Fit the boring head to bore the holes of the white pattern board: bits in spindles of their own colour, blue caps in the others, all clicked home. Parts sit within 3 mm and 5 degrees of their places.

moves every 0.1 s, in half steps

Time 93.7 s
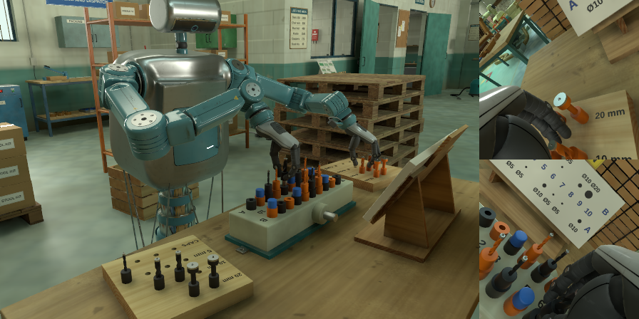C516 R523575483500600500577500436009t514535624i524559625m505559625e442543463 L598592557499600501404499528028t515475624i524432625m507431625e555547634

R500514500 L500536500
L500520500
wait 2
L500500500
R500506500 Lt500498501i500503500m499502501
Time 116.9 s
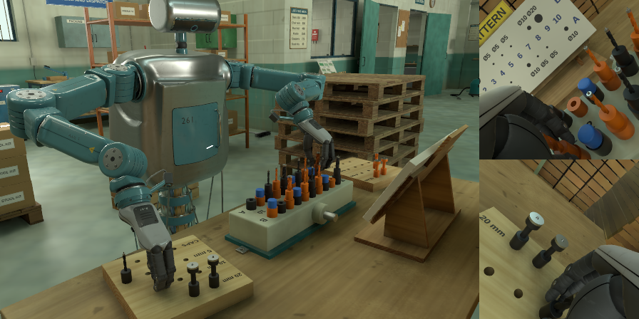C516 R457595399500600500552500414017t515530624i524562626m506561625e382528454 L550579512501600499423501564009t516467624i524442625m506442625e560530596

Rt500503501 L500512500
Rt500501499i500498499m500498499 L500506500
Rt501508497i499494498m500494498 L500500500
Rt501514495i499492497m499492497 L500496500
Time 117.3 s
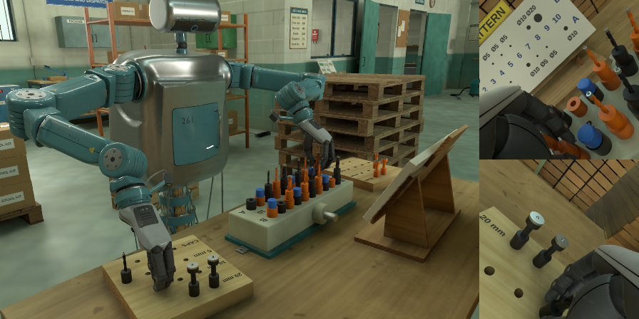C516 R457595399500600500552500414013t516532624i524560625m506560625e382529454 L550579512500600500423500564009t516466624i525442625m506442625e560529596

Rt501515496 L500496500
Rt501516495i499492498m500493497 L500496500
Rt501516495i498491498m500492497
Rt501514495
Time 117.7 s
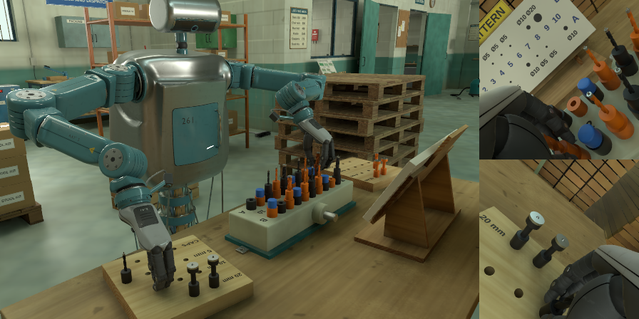C516 R457595399500600500552500414011t516533624i524559625m506559625e382528454 L550579512500600500423500564009t516466624i525442625m506442625e560529596

R500498500t501513496i498492497m500493497 Lt502478492i497512496m500511495
R500486500t501515495i499491497m500492497 Lt501492498i499504499m500504499
R501470501 Lt500501500i500499500m500499500
R505458510 Lt500501500
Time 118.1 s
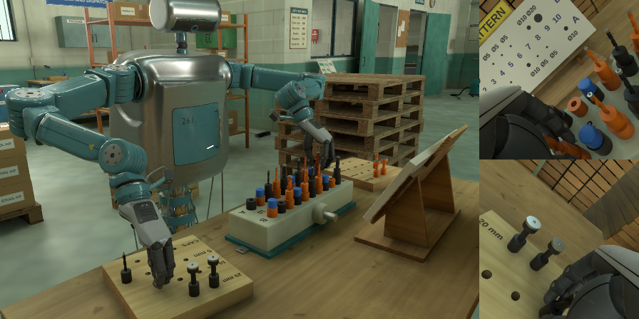C516 R457593399500600500552500414011t515533624i524558625m507559625e382528455 L550579512500600500423500564012t516468625i525441626m506441626e560529596

R515456522500498500500i498492497m499492496 L500496500t500501499i500498499m500498499
R532456542500496500500 L503484503t500501499i500498499m500498499e503486503
R544458562500496500500 L510474507t500505500i500493500m500494500e505480507
R553464575500494500500 L532476518500502500500t499508500i499492500m500492500e508482529
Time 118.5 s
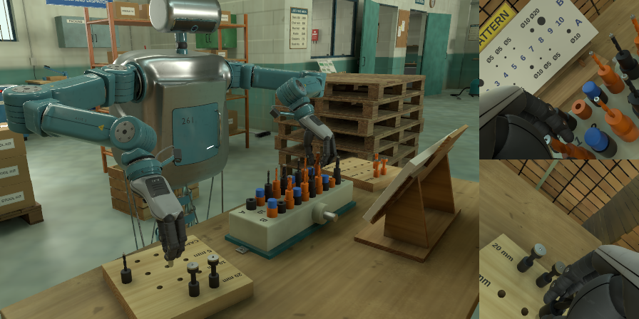C516 R463583408500600500553500415010t515533624i524558625m506558625e381526454 L551576513500600500423500564018t516471624i525438625m506438625e560527597

R558470579500492500500 L554486533500504500500t499505500
R559474581501492501500 L576494545500506500500m500497500
R558476579501492501500 L589500554500506500500t500499500
R558480579500492500500 L595504556500506500500
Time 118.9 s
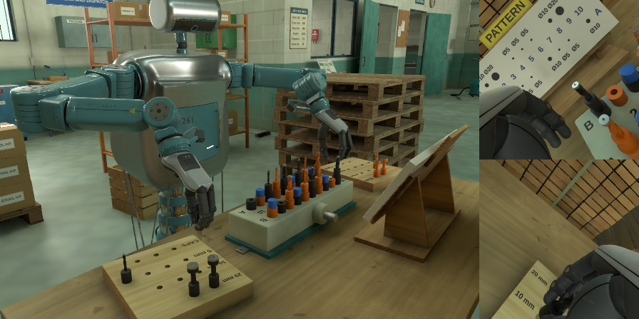C516 R475578424500600500558500419010t515533624i524558625m506558625e387526453 L566574521500600500426500567029t515475624i524431625m506432625e563526610

R559480581500490500500e548496489 L593506558500508500500
R559482584500490500500e553494489 L593506555500508500500
R558482582500492500500 L593508555500508500500e496492555
R558486582501492501500 L593510555500508500500
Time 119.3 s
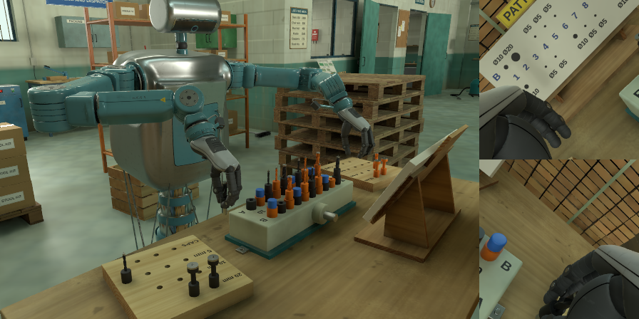C516 R487574442500600500563500422010t515533624i524558625m506558625e398525450 L585575533500600500430500571028t515475624i524431625m506431625e562525624

R558486579501492501500 L593508555500508500500
R551492571501494499500 L582514550500506500500
R542496557501496499500t503516495 L570516542500504500500
R527504541 L547518529
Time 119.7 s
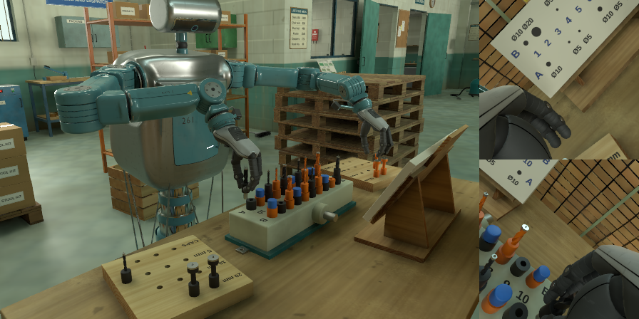C516 R498572457500600500567500425010t515533624i524558625m506558625e412526450 L603578544499600500433499574028t515475624i524431625m506431625e561525630

R518508525500498500500 L528518517
R509508511
L501504501
L500500500
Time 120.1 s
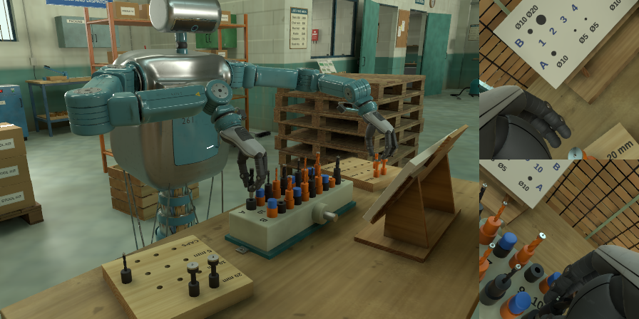C516 R501573460500600500567500426010t516533624i524559625m506558625e415527451 L606580546499600500433499574028t515475624i524431625m506431625e561526630

hold
Rt502519493i497490496m499491496 L500504500
R499502499t503525490i497486495m499488494 L499522499
R499504499t503526489i497486494 L501542499
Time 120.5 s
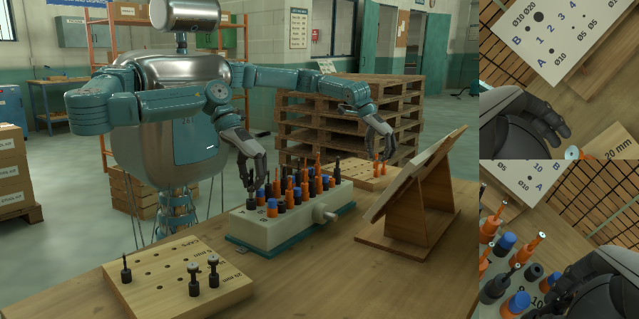C516 R500573460500600500567500426010t516533624i524558625m506558625e415527451 L606583546499600500433499574028t515475624i524431625m506431625e561527630

R500508497t503527489i497484494m500486494 L501556499
R501510499m500486493 L500558500e500516494
R500512500 L499550501e500512494
R500512500 L500536500
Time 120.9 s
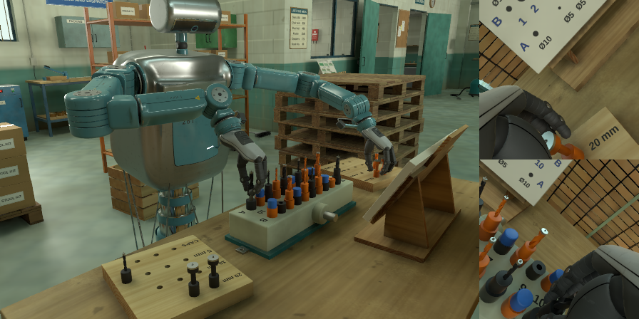C516 R500575460500600500567500426010t516533624i523558625m507558625e415528451 L607594546499600500433499574028t515475624i524431625m506431625e561531629

R499508501 L500520500
R499506501
hold
hold
R499516501 L500498500t500496500i500504500m500504500
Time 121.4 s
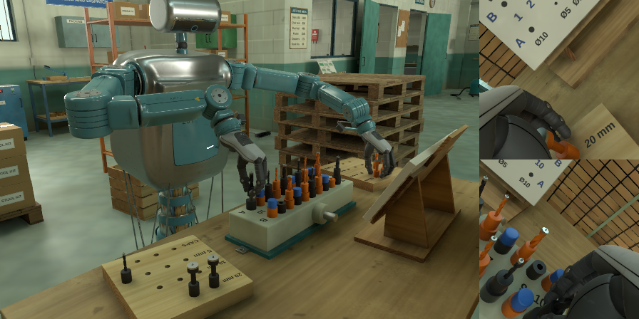C516 R500576460500600500567500426010t516533624i523558625m507558625e415528451 L607596546499600500433499574028t515475624i524431625m506431625e561532628

R499526501
R499528501 Lt500496500i500504500m500504500
R499528501 Lt500497500i500505500m500504500
R499528501 Lt500497500m500504500
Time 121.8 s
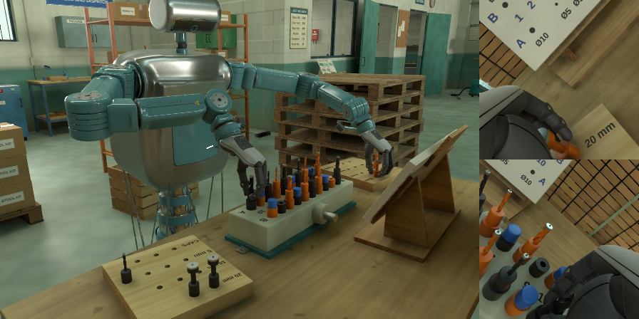C516 R501579460501600500567499426010t516533624i523558625m507558625e415530451 L606595546499600500433500574019t516470624i524436625m506436625e561532628

Lt500497500
R499512501e501496499 Lt500495499i499503499m500502499
R499506501 Lt501485495i499508497m500506497
R499500501 Lt501485495m500506497
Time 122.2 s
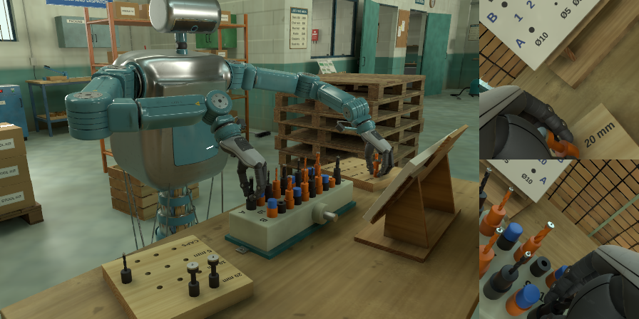C516 R501579460501600500567500426010t516533624i523558625m507558625e415529451 L606596546499600500433499574012t515467624i524440625m506440624e561532628

R499496501 Lt501487496i499506498m500505498
R499496501 Lt502486495i498507498m500505498
Lt502484495m500506498
R500496500 Lt502482493i498508497m500507497
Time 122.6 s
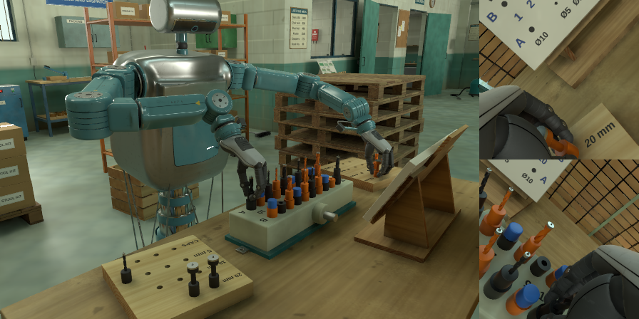C516 R500579460500600500567500426010t516533624i523558626m507558625e415529451 L607596546499600500433499574011t515466623i524440625m506441624e561532628

Lt502480493i498510497m499508497
Rt502521492i498489495m499489494 L501496499t502483494i499509497
Rt500507498i499496499m499496499 L501482499m500507497
Rt500499500i500501500m500501500 L498464496
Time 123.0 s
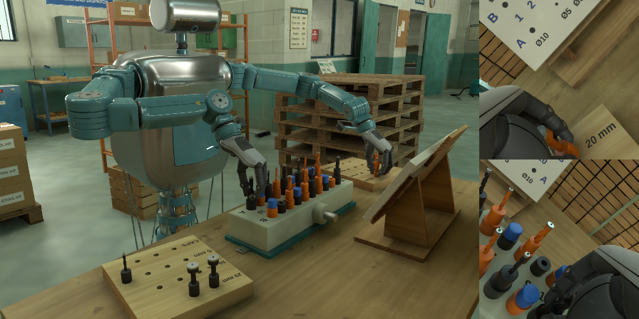C516 R500579460500600500567500426011t516533624i524558625m507558625e415529451 L607594546499600500433499574010t515466623i524440625m506441624e561531628

Rt500499500i500501500m500502500 L488444486
R500494500t500499500i500501500m501502500 L473434473t502484494
R500480500t500498500i500502500m500502500 L457430458t501490497i499505498m499504498
R499460499t500495500i499507500m500506500 L445430445500498500500t501488496i498506498m499505498e507472471
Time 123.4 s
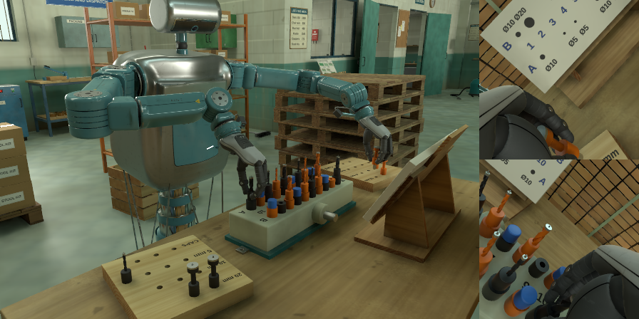C516 R501577460500600500567500426016t515530624i524561626m507561626e415528451 L602581540500600500433500574011t515466623i524440625m506441624e562527627

R495436487t500493500i500508500m500507500 L438434438t501486496i498507498m499506498
R492420473500502500500t500496500 L433440434500498500500t502485495i498509497m500507497
R485428454500504500500 L432444432500496500500
R479450434500506500500m499501499 L432446432500496500500t502484495m500508497
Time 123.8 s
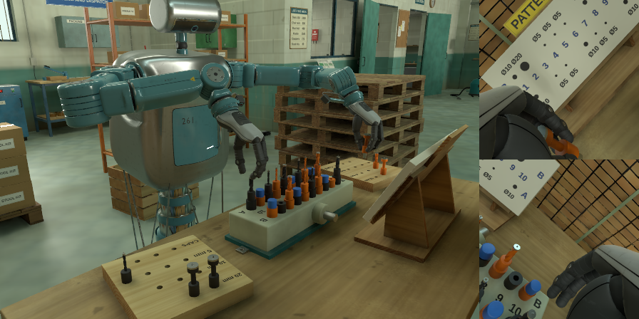C516 R499562455500600500566500425029t515525624i524569626m507568626e412522450 L588568527500600500431500573011t516466624i524440625m506441624e563522618

R472476415500508500500 L432446430500496500500e500474432
R470498402500510500500 L429450430e495470428
R468512398499510501500 L427456428500498500500e491472424
R467522400499510501500 L429462430500496500500
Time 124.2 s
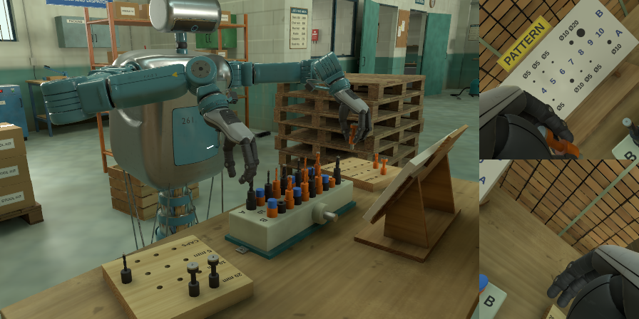C516 R493560435500600500561500421029t515525624i524569626m506568625e405521450 L573558512500600500430500571010t516466624i524440625m506441625e562517603

R468532401500510500500e475506501 L433476431
R468536401500512500500 L439492436500498500500
R470542405499510499500 L449522449500498500500
R473548411499508499500 L461552462
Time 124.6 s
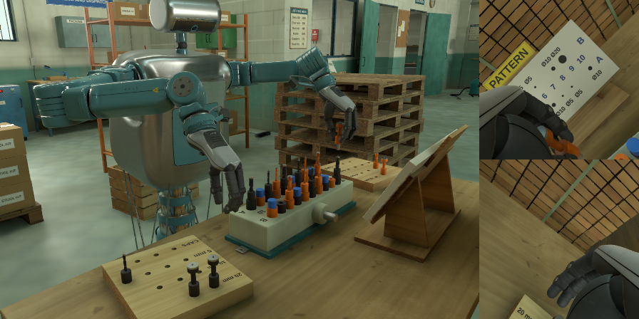C516 R487566417500600501556501417029t515525624i524569626m506568625e401523450 L561555500500600500428500570010t516466624i524440625m506441625e558516588

R477552425499506499500 L475572477
R482550440497506500500 L487574488
R487540461 L496560496e498526496
R493530480 L499540499e499514499
